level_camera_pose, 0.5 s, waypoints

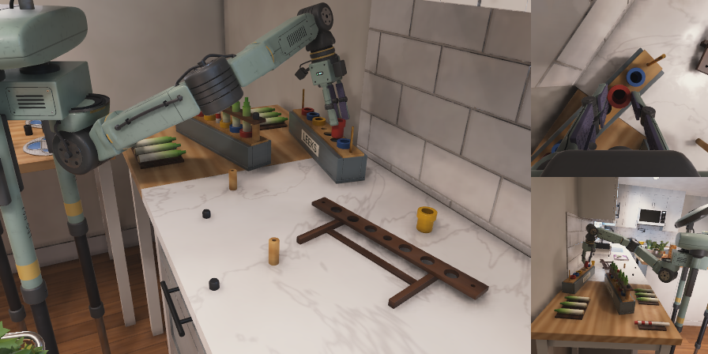R 188 370 1125, 27 95 -15, -49 0 -87, 37. Base. Camera 512, 0 44 90, 100 -1 0
R547593531527595485451500413037 B500500500

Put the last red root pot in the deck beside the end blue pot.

R547594531527595485451500413033
